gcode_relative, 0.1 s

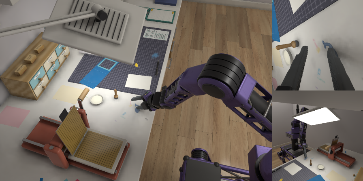R 586 -258 30, 63 -33 -70, -62 33 -71, 38. Camera 418 410 891, 16 -65 -74, -97 -24 0

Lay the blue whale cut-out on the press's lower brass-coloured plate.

G91 G1 X-7.0 Y1.6 Z0.0 A0.1 B0.1 C4.2 S39.5
